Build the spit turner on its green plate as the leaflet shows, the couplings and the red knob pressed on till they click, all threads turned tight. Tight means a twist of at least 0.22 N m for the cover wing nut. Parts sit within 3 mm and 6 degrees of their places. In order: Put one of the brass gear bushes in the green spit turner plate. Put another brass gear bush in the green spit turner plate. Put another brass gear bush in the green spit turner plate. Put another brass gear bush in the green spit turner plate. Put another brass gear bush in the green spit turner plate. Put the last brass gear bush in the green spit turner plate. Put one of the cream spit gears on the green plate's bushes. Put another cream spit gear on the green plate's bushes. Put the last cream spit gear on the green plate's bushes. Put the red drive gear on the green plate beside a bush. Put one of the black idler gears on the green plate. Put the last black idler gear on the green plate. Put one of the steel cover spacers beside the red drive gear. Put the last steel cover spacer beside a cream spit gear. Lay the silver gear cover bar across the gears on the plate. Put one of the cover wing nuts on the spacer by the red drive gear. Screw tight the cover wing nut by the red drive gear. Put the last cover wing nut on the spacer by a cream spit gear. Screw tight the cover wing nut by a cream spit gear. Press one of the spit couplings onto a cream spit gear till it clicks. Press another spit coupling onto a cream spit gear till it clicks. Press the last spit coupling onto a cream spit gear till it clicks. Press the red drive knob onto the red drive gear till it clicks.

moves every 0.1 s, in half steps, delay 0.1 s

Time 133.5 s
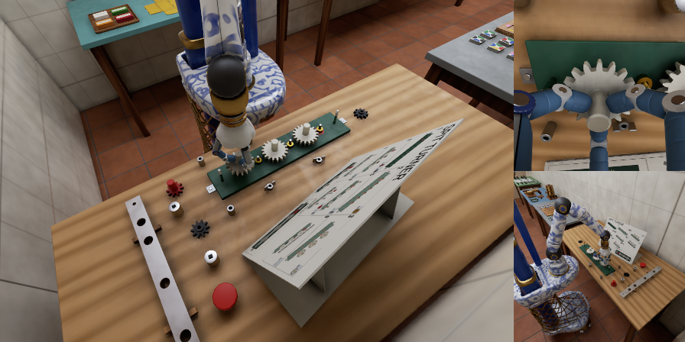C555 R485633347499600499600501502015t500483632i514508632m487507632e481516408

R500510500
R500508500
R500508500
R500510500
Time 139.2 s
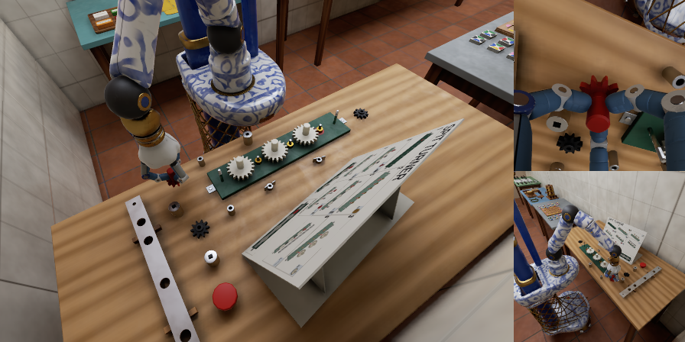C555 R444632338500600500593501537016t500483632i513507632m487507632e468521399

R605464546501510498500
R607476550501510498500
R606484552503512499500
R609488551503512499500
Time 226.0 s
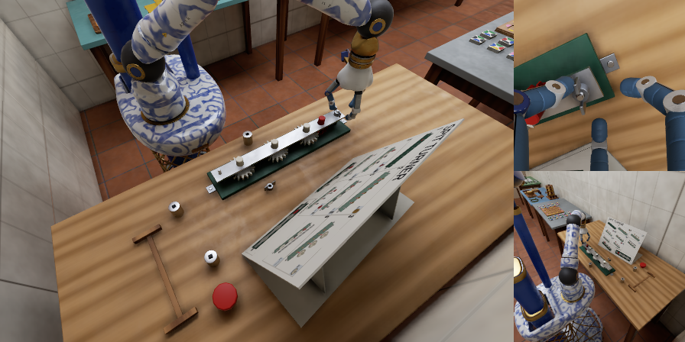C555 R565630391500600500592500461051t500464647i528516647m472516646e488543398

R528500491t500504499
R523500481t500505499
R515500474t500507499
R504500470t500507498
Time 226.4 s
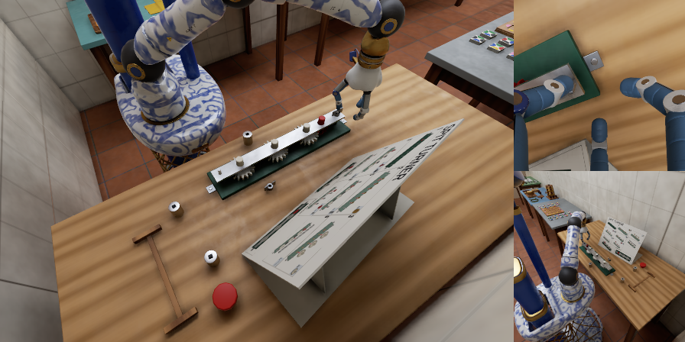C555 R571630390500600500592500461052t500462648i528516647m472516646e492549397

R497500466t500508498
R486500471
R476500477
R470498487
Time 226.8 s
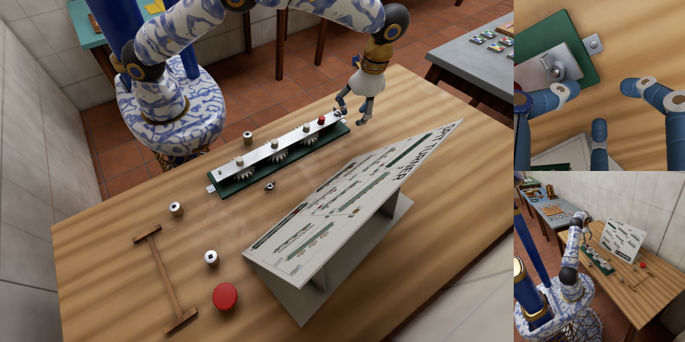C555 R570630384500600500592500460046t500471646i528516647m472516646e492549394

R470498499t500498501
R472500509t500496501
R476500518t500495502
R485500526t500494502
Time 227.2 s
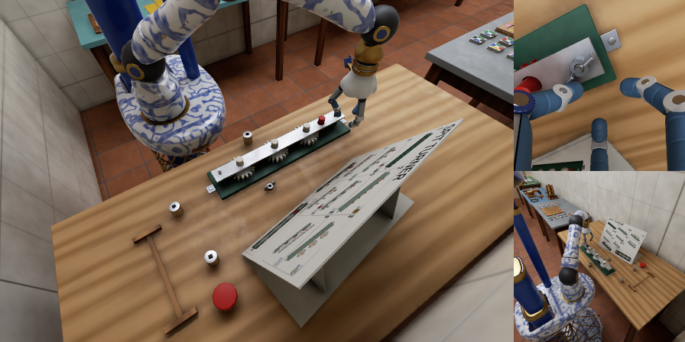C555 R564630383500600500592500461045t500473645i528516647m472516646e488543394

R495500529t500493502
R504500530t500493501
R514500529
R522500522
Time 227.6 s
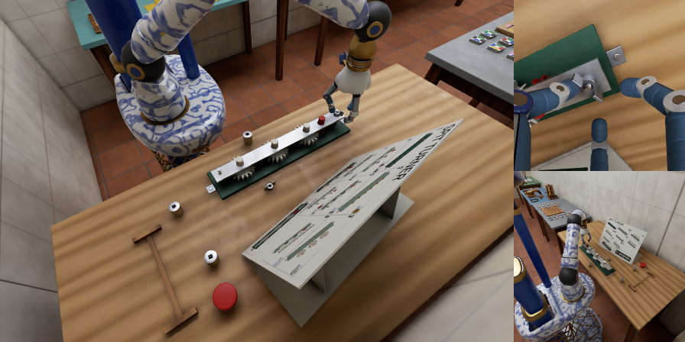C555 R563630388500600500592500461048t500468647i528516647m472516646e486542397

R523500513
R495504504t500501500
R469506498t500504500
R464506495t500504500
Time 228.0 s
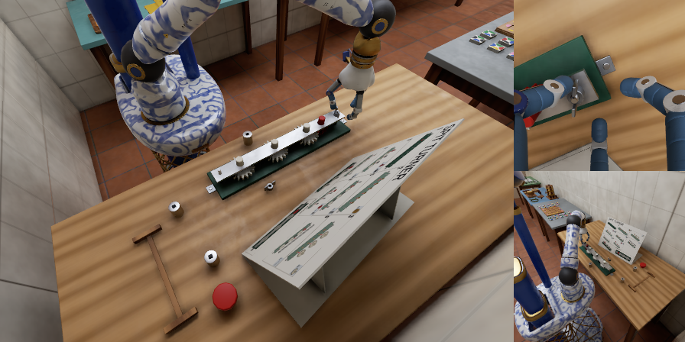C555 R565631391500600500592500461051t500463647i528516647m472516646e488543398

R473504494e485482505
R488504497
R496500500
hold
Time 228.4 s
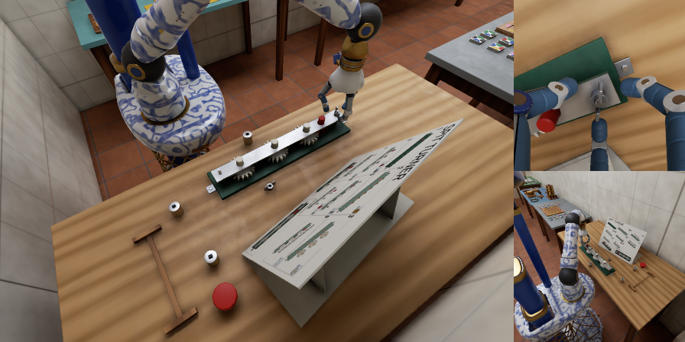C555 R559632391500600500592500461049t500467647i528516647m472516646e484539398

hold
R500500500500476500500t500504500i497499500m502499501
R501502498500452500500t500506500i495498500m503498501
R499502497500442500500t500506499i495497500m504498500
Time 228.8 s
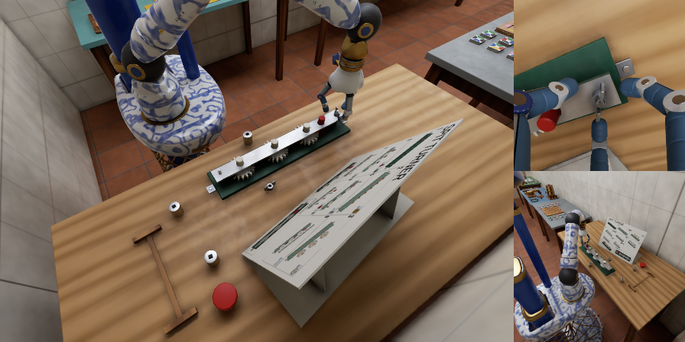C555 R559632391500600500595500467048t500468647i528516647m472516646e484539398

R500502500500446500500t500507500i495497500m505497500
R500500500500466500500t500506500i495497500m505497500
Rt500505500i495497500m505497500
Rt500506500i495497500m505497500
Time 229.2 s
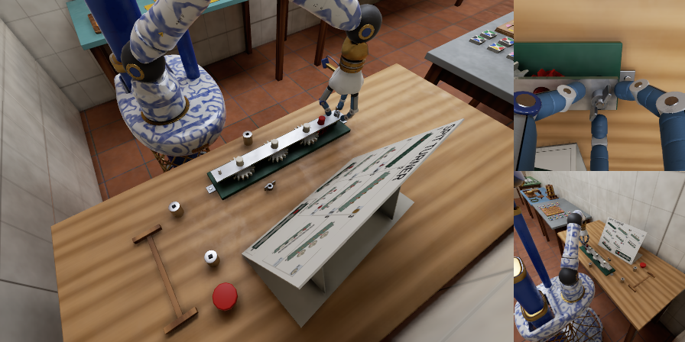C555 R559633390500600500600500503034t500477647i522512647m477513647e484539395

Rt500506500i495497500m505497500
Rt500506500i495497500m505497500
Rt500506500i495497500m505497500
Rt500506500i494497500m505497500
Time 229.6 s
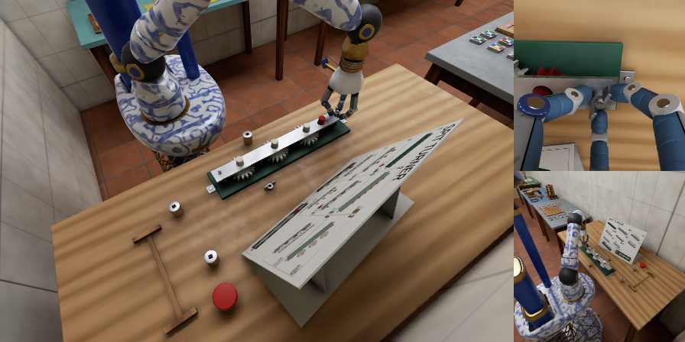C555 R559633390500600500600500503021t500484647i516510647m483510647e484539395

Rt500500499i494496499m501499499
R500500500500504500500t500500499i494495499
R500502500500524500500i493494499
R499500497500546500500t500507498i494496497m506496498
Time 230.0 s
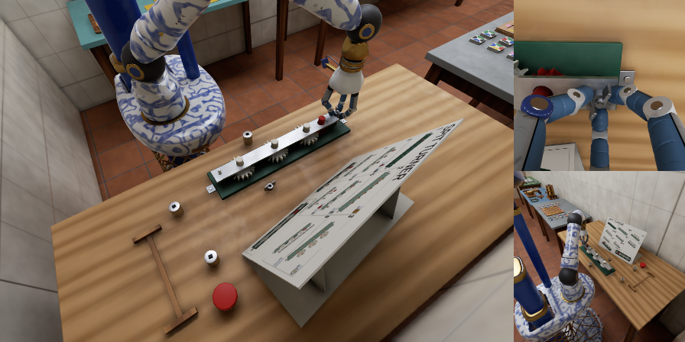C555 R559633390500600500600500502017t500484647i513509648m485509647e484539395

R499500497500556500500t500512495i489494492m512492494
R498502496499558502500t500516492i482491488m517487490
R499500497499560502500i481491488
R499500497500560500500m512487492
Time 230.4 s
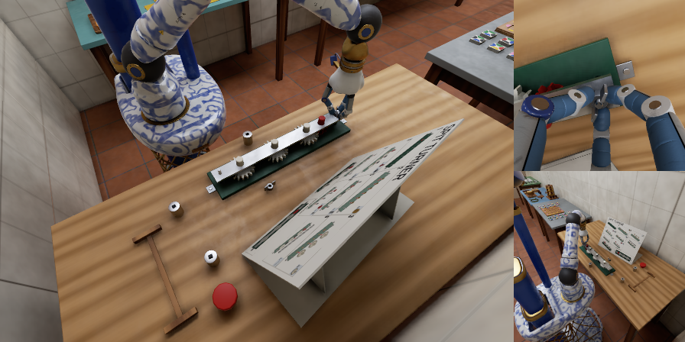C555 R559633390500600500594500466012t500486647i512506647m489510646e485539398

R499500497500560500500t500514493i481492489m512486492
R499500497500560500500m511486492
R498500496500560500500
R497500498500560500500
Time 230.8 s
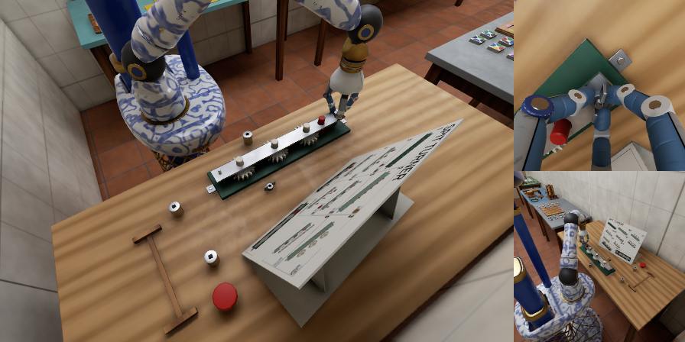C555 R560633390500600500570500428012t500486647i512506647m489510646e485540401

R497500498499560502500
R497500498499560502500i481494489m510484492
R498500499500560500500
R498500499500560500500i480495489m508483492
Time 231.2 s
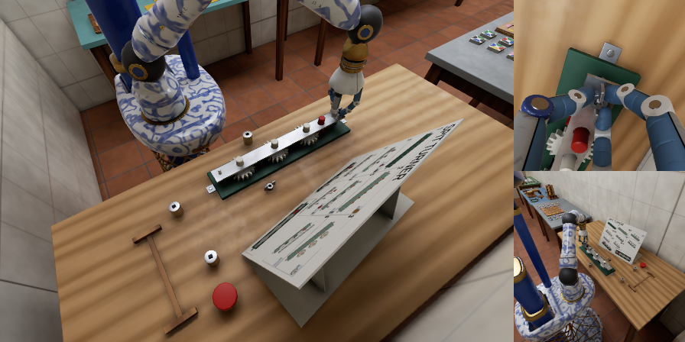C555 R560633390500600500533500406012t500486647i512506647m490510646e486540403

R498500499500560500500
R498500499500560500500m507481492
R497500501500560500500
R497500501499560502500t501516492i483494490m505480492
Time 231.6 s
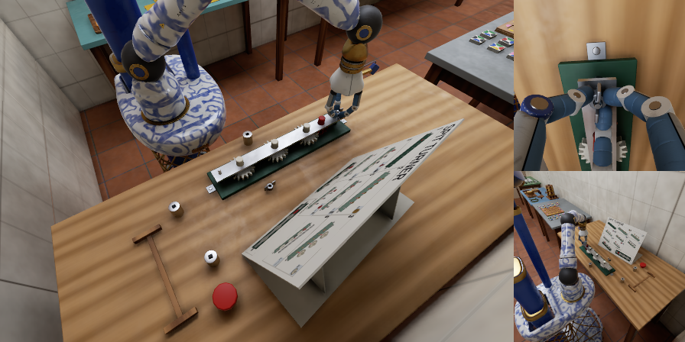C555 R560633390500600501489501401011t500485647i510507646m491510645e486540406

R497500501499560502500
R499500502498558499500
R499500502498544499500t501517492i484495492
R499500502499530502500
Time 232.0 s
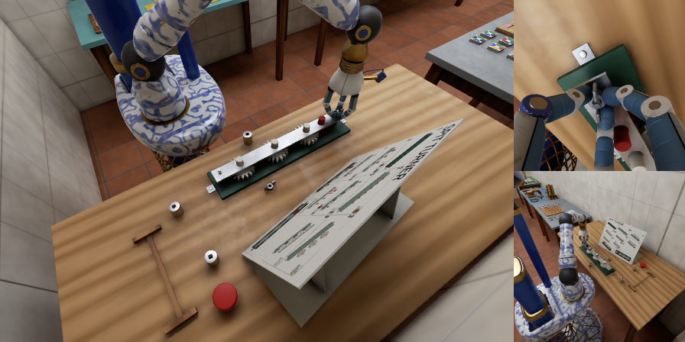C555 R559633390500600500449501414012t500484647i511505646m494513645e486540409

R498500503499522502500t501517492i484497492
R497500505499522502500
R498500503499522502500t501518491i484499492
R498500503499522502500
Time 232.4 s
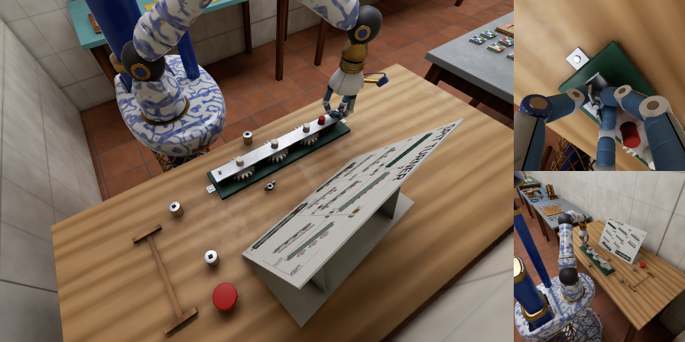C555 R559633390500600500434500425012t500484648i510504646m495514645e486541410

R500500500500500500500
Rt501518491i483500492
Rt501518491
Rt501518491
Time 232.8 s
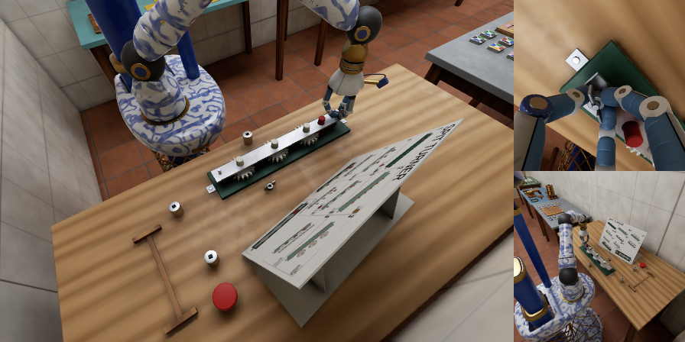C555 R560633389501600501432501427011t500484647i509505646m495514645e486541410

Rt502518491
Rt501516492i487496493m504481494
R499498502t501508497i493500497m503493498
Rt500499500i500501500m499500500
Rt500499500i501501500m499500500
Rt500498500i501501500m498499500
R500498500t500498500m497499500
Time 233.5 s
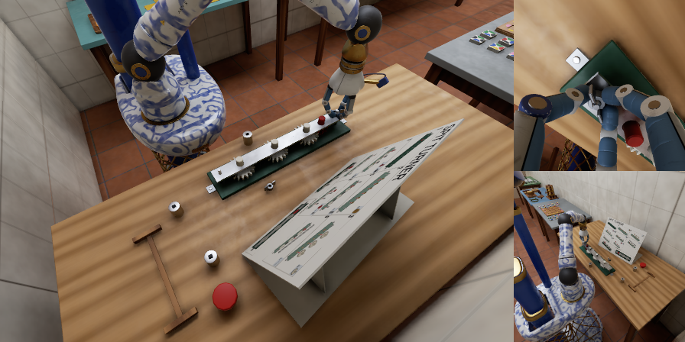C555 R559633390500600501432501427016t500482648i511505646m495516645e486541410

R500496500t500496499i502502499m495500500
R499484502t500491499i509506500m487503501
R499468502t500487499i514509500m480506501
R488454489500498500500i513508501m475501501
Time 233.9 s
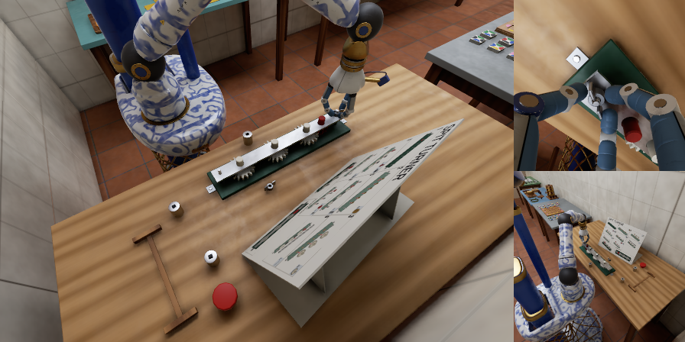C555 R559630390500600500431500427028t500476647i516509646m488519645e486540410

R473448471500494500500t500495500m480498501
R447458444500492500500m495496501
R426474420499488502500m503497501
R413488406499486502500i501501500
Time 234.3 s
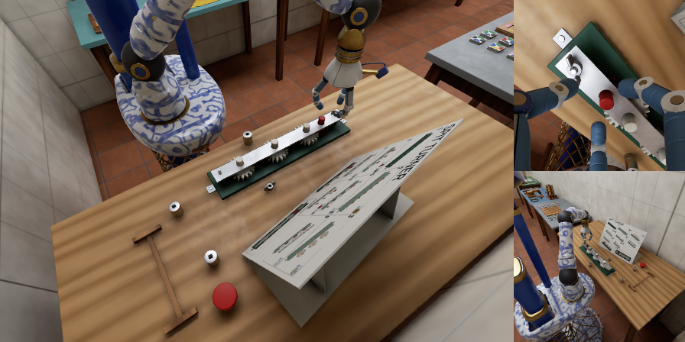C555 R551621381501600500435501424050t500468647i526515647m468517647e480534408

R410496404499486502500
R408498403499486502500
R410500404499484502500
R412506405499484502500
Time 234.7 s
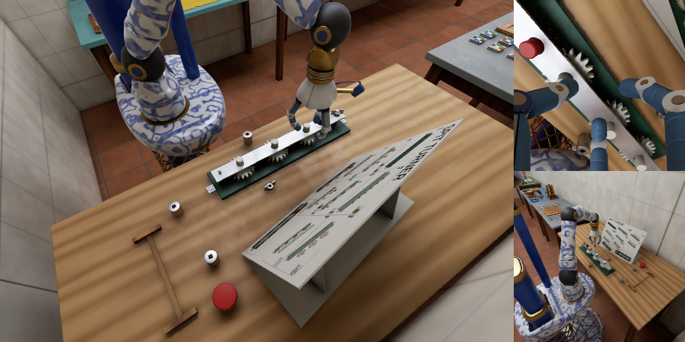C555 R531620361500600500444500417048t500468647i527516647m472516647e469525400

R410514404499484502500
R416524413499486502500
R426538420499488502500
R443548439499490502500
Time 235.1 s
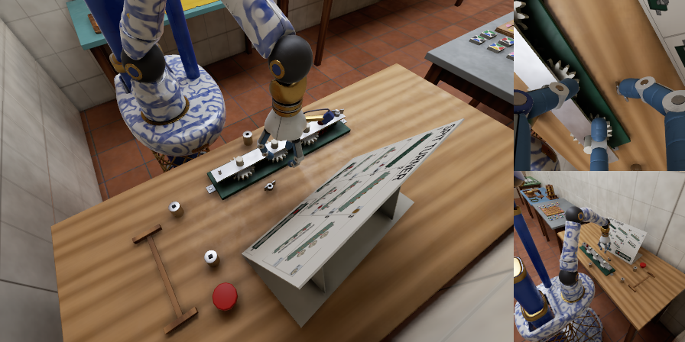C555 R512625342500600500454500411048t500468647i527516647m472516647e462522392

R461556459500492500500
R479550481
R493538492498498499500
R498520499
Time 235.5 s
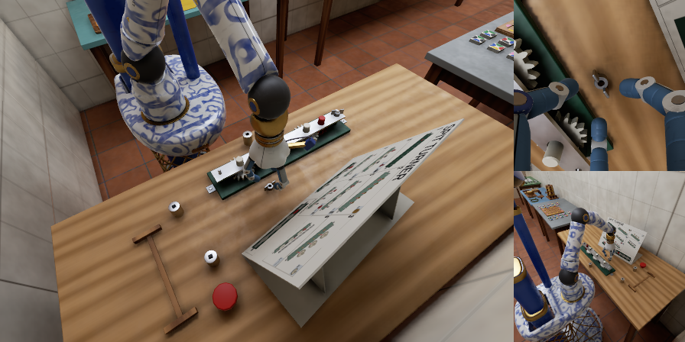C555 R505636334500600500458500409048t500468647i527516647m472516647e463524385

hold
R500500500
hold
Rt500502500i499499500m502499500
R500506500t500506500i496497500m505497500
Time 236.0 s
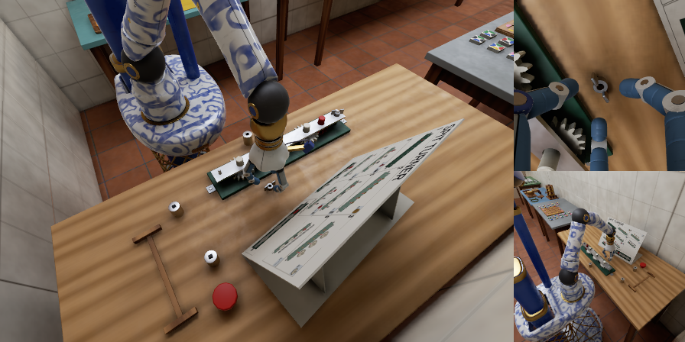C555 R505637334500600500458500409047t500468647i527516647m472516647e464525384

R503514499500498500500
R504520498t500506500i495498500m505497500
R501522498t500506500i495498500m505497500
R500520500t500506500i495498500m505497500
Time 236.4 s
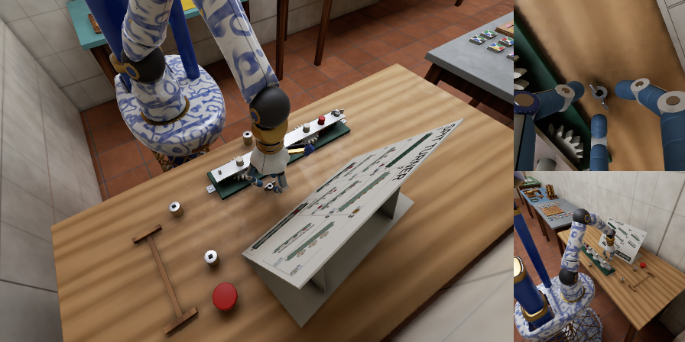C555 R505641334500600500459500409035t500475647i523513647m477513647e466527383

R500518500t500506500i495497500m505497500
R500514500t500506500i495497500m505497500
R500508500t500506500i495497500m505497500
R500504500t500506500i495497500m505497500
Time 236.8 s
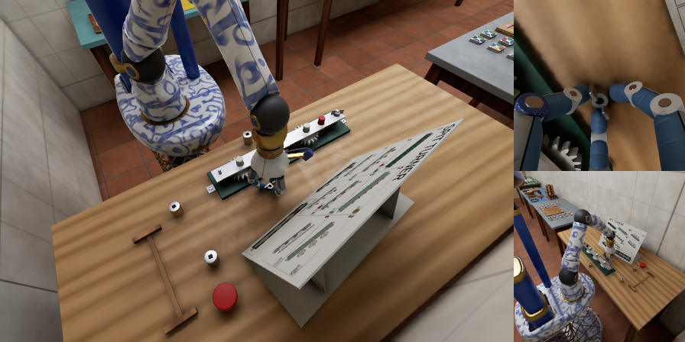C555 R505644334500600500459500409021t500483647i517510647m483509647e467528382

Rt500506500i495497500m506497500
Rt500501499i499499499m506497499
Rt500502499i497498499m503499499
Rt500506497i493495496m507497496
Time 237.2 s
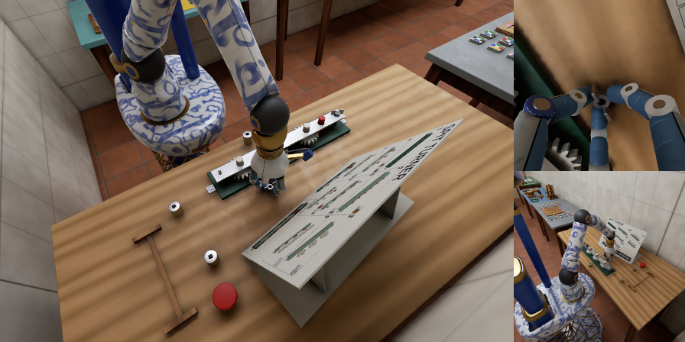C555 R505645334500600500459500409015t500486647i515509647m487507648e468528382

Rt500509496i489494494m509495494
R500490500i489494495
R500476500500498500500
R497458501500486500500t500507497
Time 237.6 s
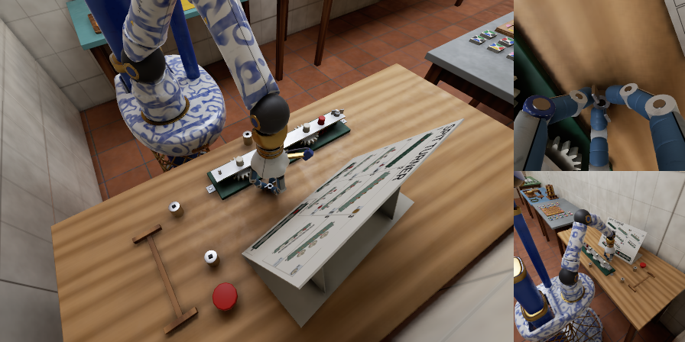C555 R505643334500600500459500409013t500488647i514508647m487507647e467528382

R495440501500470500500i491495495
R482426503500454500500
R465418505502440501500
R443430507502432501500
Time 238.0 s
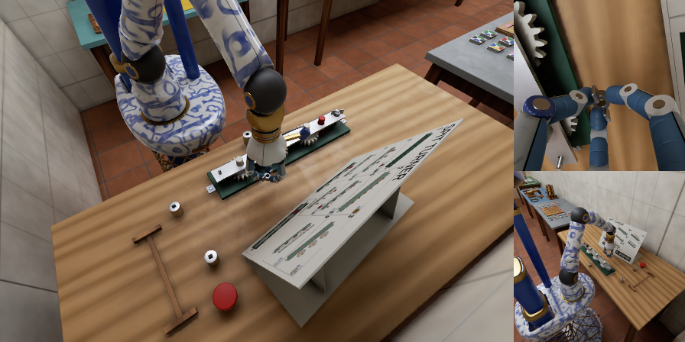C555 R502630334500600499485500401013t500487647i514508647m487507647e460523385

R423450509501428503500
R411472511499428502500
R407492513500430500500
R417506512502442501500
